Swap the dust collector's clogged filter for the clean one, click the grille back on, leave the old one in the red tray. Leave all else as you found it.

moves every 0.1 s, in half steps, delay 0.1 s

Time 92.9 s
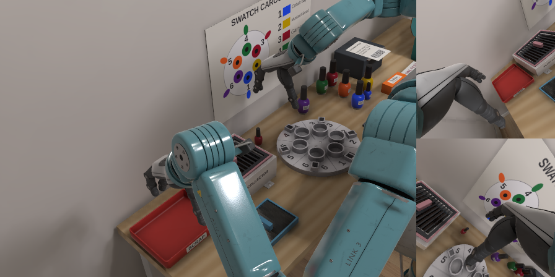C539 R526659477500600500431500572096t515488623i521606624m504606625e597615510 L472650387500600500569500428096t515512623i521394624m504394625e517648321

hold
R500500500498502501500t500506501i500494501m500494500 L498502505500508500500t500494501i500506501m500506500
R499500498496506502500t500511501i500489501m500488500 L496506511500518500500t500489501i500511501m500512500
R498502496492512501500t500511501i500488501m500488500 L494510516500528500500t500489501i500512501m500512500
R496502495488520503500t500512500i500488500m500488500 L493512518500534500500t500488500i500512500m500512500
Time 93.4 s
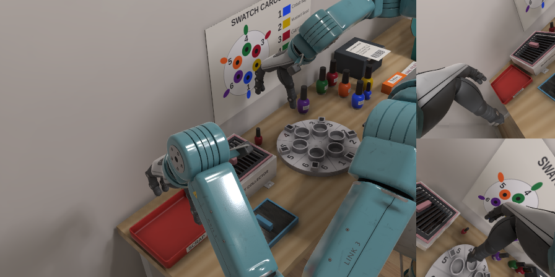C539 R526659477499600497434502575082t515498624i521595626m504596625e596616510 L472652389500600500561500420083t515502624i521405626m504404625e516647321

R496502495483528506500t500512500i500489500m500488500e494492496 L491512519500536500500t500488500i500511500m500512500
R493500494478536505500t500512500i500489500m500488500 L491512519500536500500t500488500i500511500m500512500
R492500493474546505500t500512500i500489500m500488500e490490491 L492512521500536500500t500488500i500511500m500512500
R491502489470554507500t500506500i500497500m500498500e487490490 L492514521500538500500t500489500i500511500m500512500
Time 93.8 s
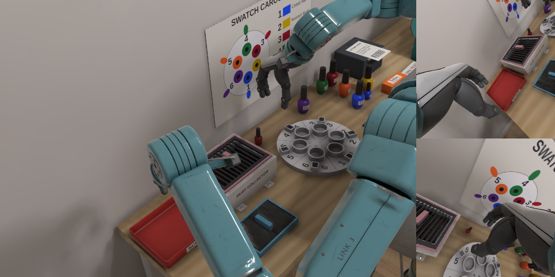C539 R525659475494599485451510586058t515510624i521583626m504583625e595615509 L470654392500600500541500409058t515490624i521417626m504417625e514646322

R489500490468560508500t501524496i500486498m500493498e488484492 L492514521502538499500t500491500i500505500m500505500
R491500489468562508500t500501500i500496500m500496500e490492491 L492512521502536499500t500498500i500505500m500505500
R490498487468564506500t500501500i500497500m500498500e489490490 L492512521501536502500t500497500
R490500487469564505500t500493502i500503501m500499501e489496490 L491512519501536502500t500496499i500505499m500503499
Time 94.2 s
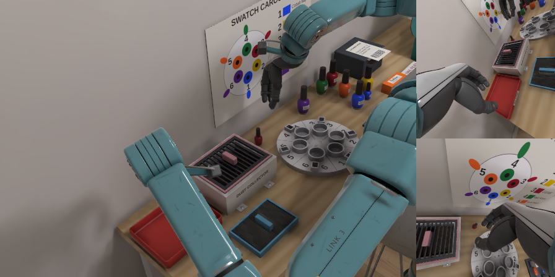C539 R522659472476591467496533594039t515521624i521574625m504577625e592613507 L468657397500600500511500401040t515481625i521426626m504426625e508641324

R490500487469564505500t500498500m500499500e489492490 L491514519500538500500t501482496i500513497m500507498
R489500485469564503500t500499500i500501500e488500488 L492512521500538500500t500496500i500503500m500502500
R489498485470566500500 L492512521500536500500t500504501i500496501m500498501
R491500484471566500500e488506488 L492512521500536500500
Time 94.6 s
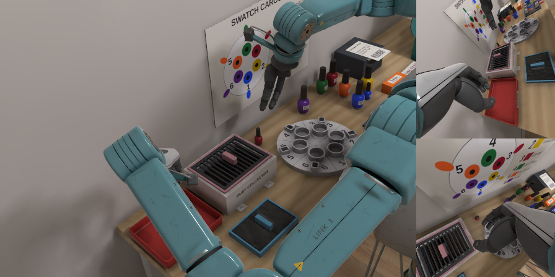C539 R519659469460584463531550580042t515519624i521575626m504576625e591612505 L467659401500600500487500401025t516472623i521433625m504430625e504638327

R490502483471564500500e491500491 L492512521500538500500
R490500483471564498500e491506489 L494514520500538500500
R489500481470566496500 L494514520500536500500
R489502481472566495500 L492514521500536500500
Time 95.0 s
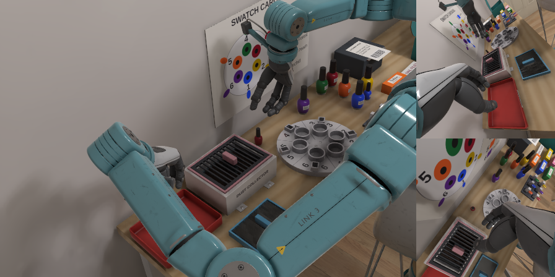C539 R516659466444577469563563545042t515519624i521575625m504576625e588614502 L465662405500600500461500408037t515479624i521427626m504427625e498637335

R487502482472564495500 L490512522500536500500
R487502480473564493500e492504488 L492512521500536500500
R487502480472566491500e492482493 L494510520500534500500
R487502480472566491500e495468498 L495510518500532500500e481488537
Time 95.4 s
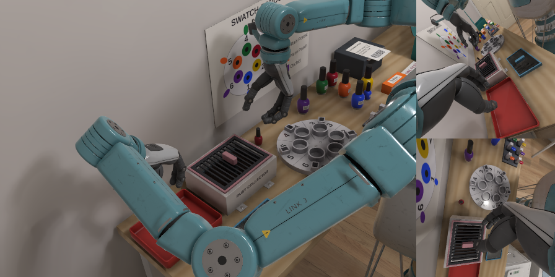C539 R513659462436575484577564491042t515518624i521575625m504576625e586615499 L463665410500600500436500424037t515479624i521427626m504427625e493638348

R486502482473564488500e495464498 L496508511500522500500e486486522
R484504483475564487500e493476494 L497502503
R484504483475566487500e492484493
R484506483474566485500e494492492 L500500500
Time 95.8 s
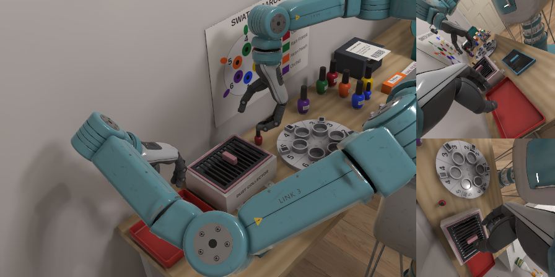C539 R510660458439579500566551445042t515518624i521575625m504576625e584610498 L463666412500600500428500430037t515479624i521427626m504427625e491636351

R481506487474564485500
R480508485476564485500
R479510487477564482500
R479512487477564482500
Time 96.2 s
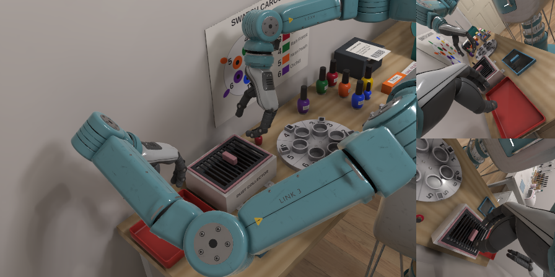C539 R506661456449586510541534415042t515518624i521575625m504576625e583610496 L463666412500600500428500430037t515479624i521427626m504427625e491636351

R477514488477566482500
R476514491478566481500
R474516492478566481500
R474518492478564481500
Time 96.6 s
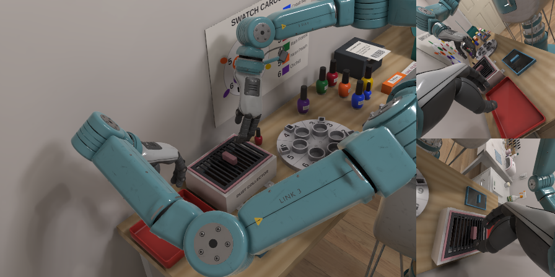C539 R502665454469594515499516401042t515518624i521575625m504576625e581613493 L463666412500600500429500430037t515479624i521427626m504427625e491636351

R475518494479564483500
R474520492479564483500
R477520493479558483500
R480518494482552484500
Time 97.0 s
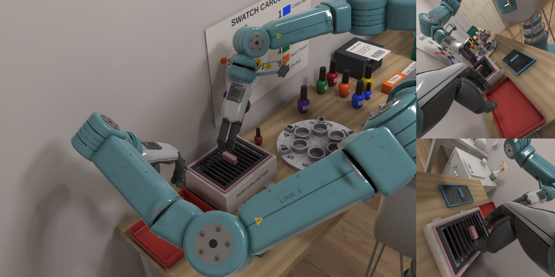C539 R498669452488599511456504410042t515518624i521575625m504576625e580615490 L463666412500600500429500430037t515479624i521427626m504427625e491636351

R483514497485542487500
R486512498488534492500
R490510498491524495500
R493506499494516496500
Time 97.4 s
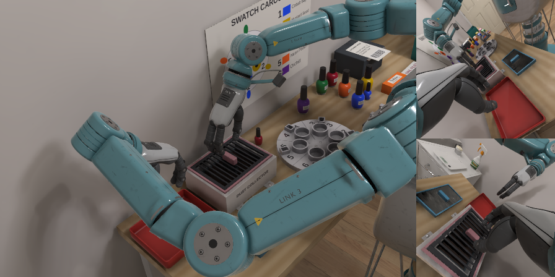C539 R495672451498600502432500426042t515518624i521575625m504576625e578616487 L463666412500600500429500430037t515479624i521427626m504427625e491636351

R497502499497508497500
R499500498
R500500500
hold
hold
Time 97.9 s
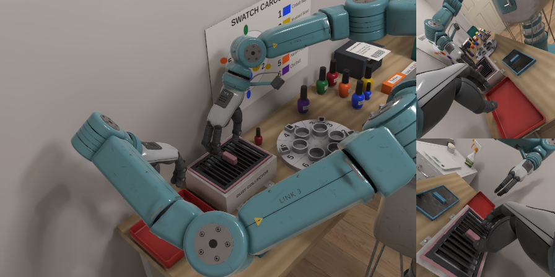C539 R494673451500600500428500430042t515518624i521575625m504576625e578617487 L463666412500600500429500430037t515479624i521427626m504427625e491636351

R502510499t500503500i500496500m500497500
R505520498t500505500i500495500m500495500
R505528498i500495500
R506532499t500504500i500495500m500495500
R504530500t500504500i500495500m500495500
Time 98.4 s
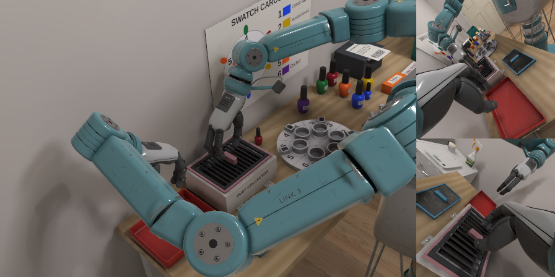C539 R495676451500600500429500430034t515522624i521571625m504572625e579619487 L463666412500600500429500430037t515479624i521427626m504427625e491636351

R502526499i500495500
R500522500t500504500i500494500m500495500
R500516500t500504500i500494500m500495500
R500508500t500504500i500494500m500495500
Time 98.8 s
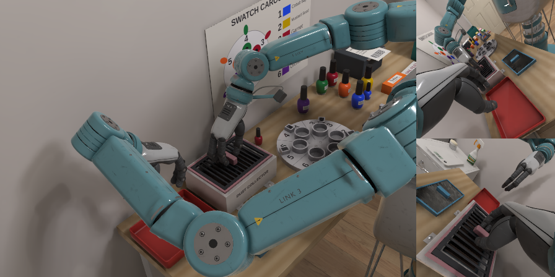C539 R495682451500600500429500430024t515526624i521565626m504566625e579622486 L463666412500600500429500430037t515479624i521427626m504427625e491636351

Rt500505500i500494500m500495500
Rt500505500i500499500m500495500
Rt500506499m500495500
R500508500t500508499m500501500
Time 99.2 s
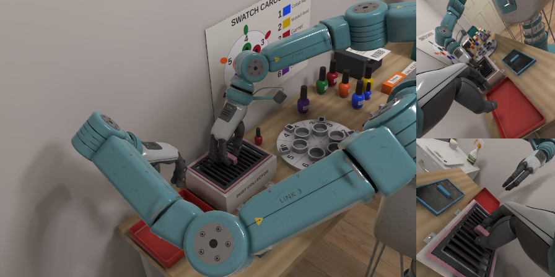C539 R495682451500600500428500430018t515527625i521560626m504561625e579622486 L463666412500600500429500430037t515479624i521427626m504427625e491636351

R500506500t500508499
R500502500m500501500
R498500501t500507500
Rt500501500i500498500
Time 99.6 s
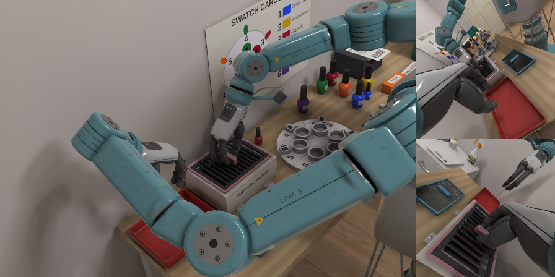C539 R495682451500600500429500430012t515533624i521561626m504561625e579622486 L463666412500600500429500430037t515479624i521427626m504427625e491636351

Rt501513495i499490496m500496498
R500500500t503530486i499479491m500490495
R500496500t506543474i498469484m501485492
R500488500t507545471i498469482m501484492
R500480500i497468482
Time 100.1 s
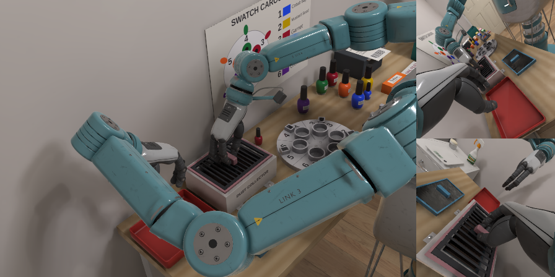C539 R495682451500600500428500430007t516537624i522559625m505559625e579622486 L462666412500600500429500430037t515479624i521427626m504427625e491636351

R499468498t506544472
R502468499
R500480500
R501488502
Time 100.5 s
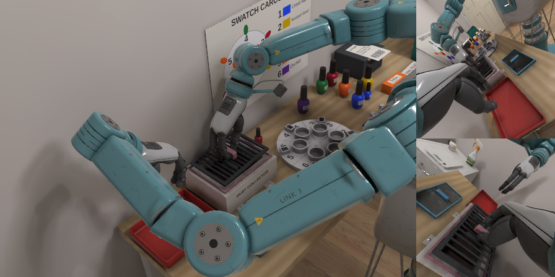C539 R495677451500600500428500430007t516537623i521559625m505559625e579619487 L463666412500600500429500430037t515479624i521427626m504427625e491636351

R500492500
hold
hold
hold
R502492499t505539477i498472485m500486493
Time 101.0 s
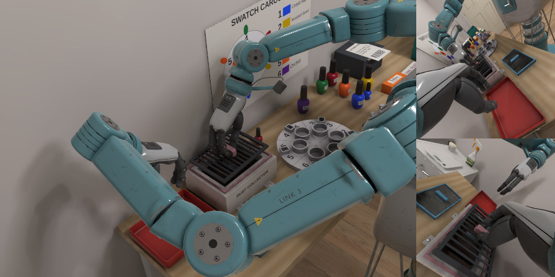C539 R495675451500600500428500430007t516537623i521559625m505559625e579618488 L463666412500600500429500430037t515479624i521427626m504427625e491636351

R505482502t504533483i498476489m499489495 L501500502
R520474515t503526488i498480492m499491496 L506502508
R538472531t502519492i499485494m499493497e532490556 L514502518
R559480548t501514495i500487495m500495498 L531504534
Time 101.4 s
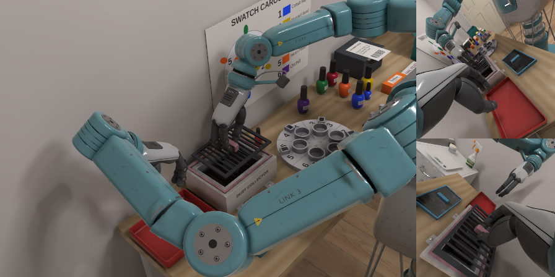C539 R499671454500600500428500430007t516537623i519560626m504559625e582616494 L464666413500600500429500430037t515479624i521427626m504427625e491637351

R574492559t501512496i502488496 L543506553
R582498562t501511497i500490497m501496499 L557508569
R585500563t501511497i499491497m501497499 L566510578
R583498564t501511497i499492497 L567510582
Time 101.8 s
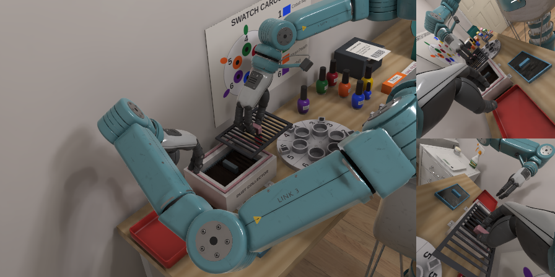C539 R514670464499600500428500430009t515535624i522559625m504560625e593615507 L473667425500600500429500430037t515479624i521427626m504427625e492640355

R581498563t501510497i499493498 L568510584
R573498555 L568510584
R560500546m500498499 L566512580
R542500531t501509497 L555524565
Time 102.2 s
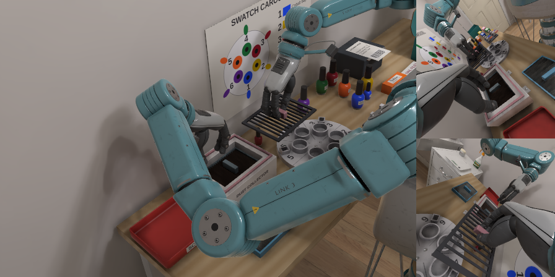C539 R530669477499600500428500430009t515535624i521559626m505560625e610615519 L488670442500600500428500430037t515479624i521427626m504427625e494645366

R526500519 L541536547
Ri500493497 L522538525
L507530510
R500500500i499494498 L501516502
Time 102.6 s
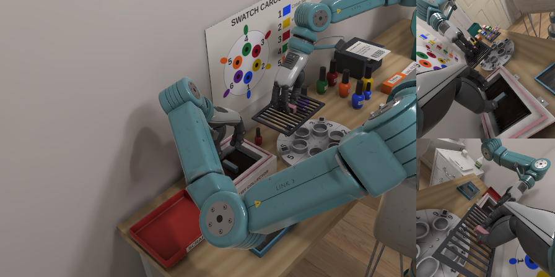C539 R535669480500600500428500430010t515534624i522558625m505560625e617615522 L495676451500600500429500430037t515479624i521427626m504427625e496649373

Ri499494498
hold
L499500498
hold
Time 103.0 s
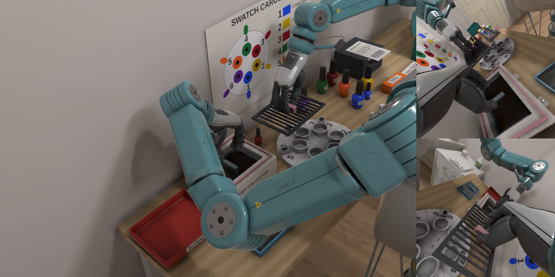C539 R535669480500600500429500430010t515535624i521559625m505560625e617615522 L495678451500600500429500430037t515479624i521427626m504427625e497650373

hold
L500510500t500496500i500503500m500503500
L500520500t500494500i500506500m500505500
L501528502m500505500
